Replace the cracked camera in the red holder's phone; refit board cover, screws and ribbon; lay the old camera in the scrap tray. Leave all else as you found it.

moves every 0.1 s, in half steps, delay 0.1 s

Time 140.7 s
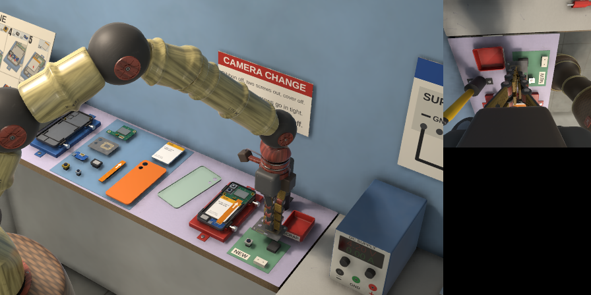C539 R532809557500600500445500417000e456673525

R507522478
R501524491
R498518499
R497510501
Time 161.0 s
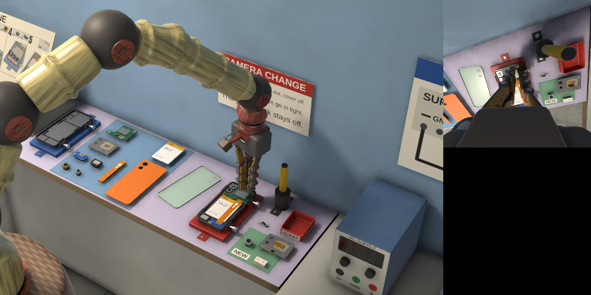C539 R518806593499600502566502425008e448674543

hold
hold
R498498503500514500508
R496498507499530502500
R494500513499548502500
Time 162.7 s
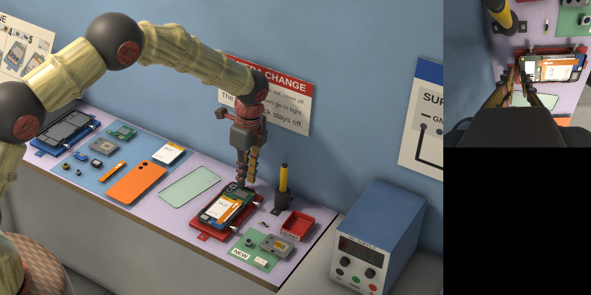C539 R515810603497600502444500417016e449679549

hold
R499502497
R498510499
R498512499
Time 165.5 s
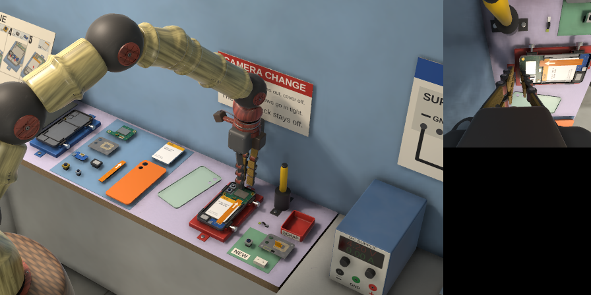C539 R515812603498600502445500416016e449680549

hold
R489500502502500504500
R489500502504500508500
hold
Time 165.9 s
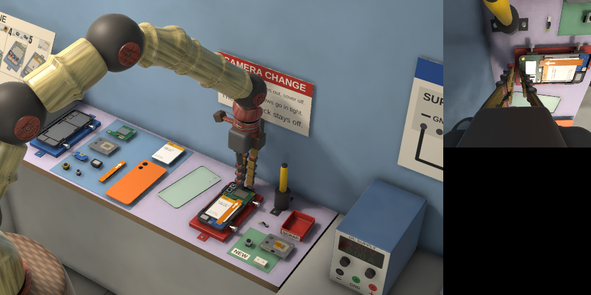C539 R515812603496600503446500416016e450680549

hold
R491500503502502504500
R491500503506502506500
hold
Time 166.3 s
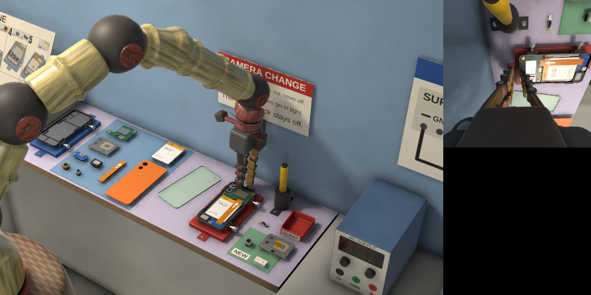C539 R515812604494600504445500416016e450680549

hold
R491500503501500503500
hold
hold
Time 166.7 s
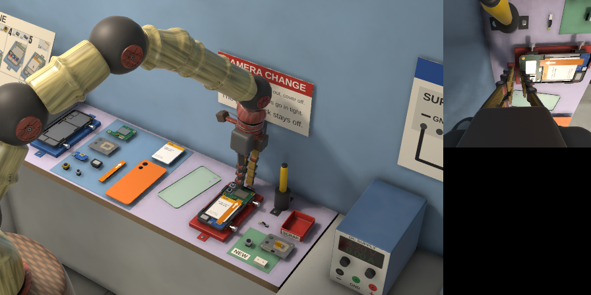C539 R515812604493600505445500416016e451680548

R497500498
R502498494500502500500
R504498493
R502494494500498500500
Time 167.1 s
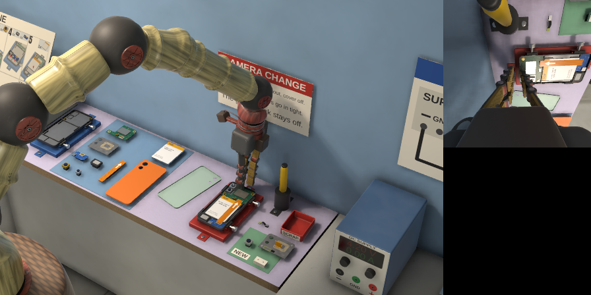C539 R515812603493600505445500416016e451681548

R501490496500492500500
R497484498501482498497
R489484498499458497500
R485486497501438496500
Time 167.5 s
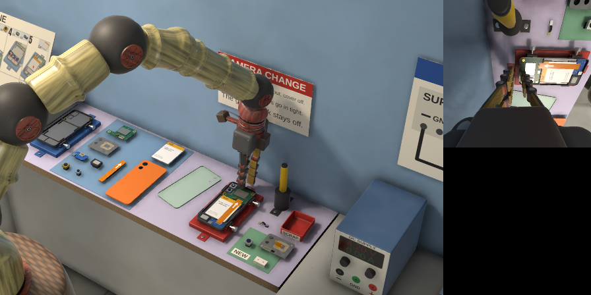C539 R515810602493600503459500409016e450679548

R483492496501426496500
R483494496500424493500
R483496496502424494500
R483494496502424494500
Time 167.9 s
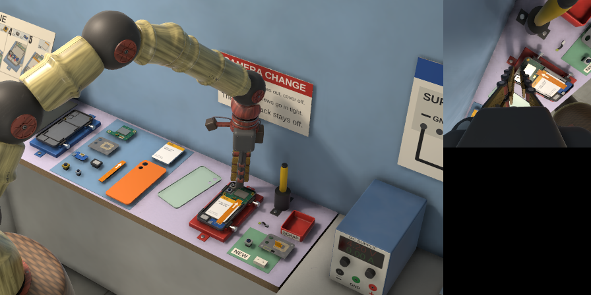C539 R511809602497600501520502402013e447677548

R484494495503424495500
R483494496502428497500
R488494497502442497500
R491496499501460498500
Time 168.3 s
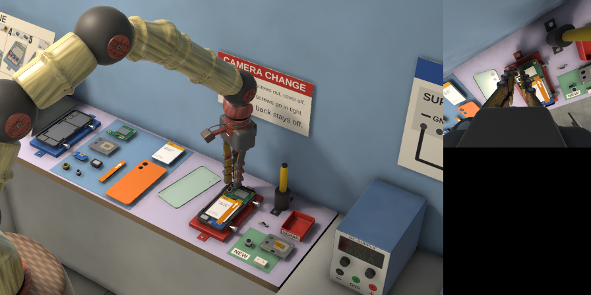C539 R509809601499600502562502422013e445674547

R496496499501480498500
hold
hold
R498502499
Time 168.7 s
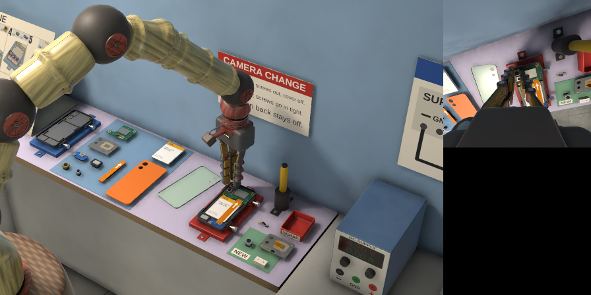C539 R509809601500600502567502425013e444674547

R498508499
R498508499
R498504499
R498502499
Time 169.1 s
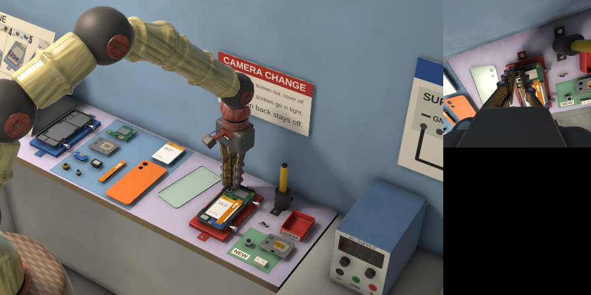C539 R509811601499600502566502425013e445675548

R497504498
hold
hold
R498502499499500502496
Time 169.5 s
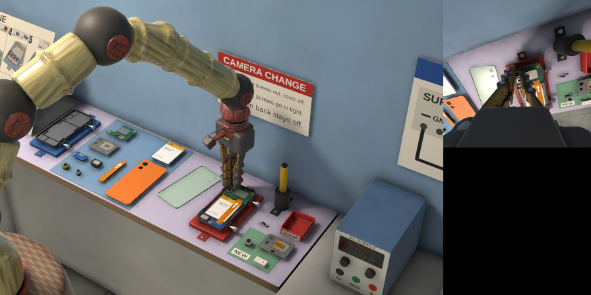C539 R509811602500600502566502425013e445675548

hold
hold
hold
hold
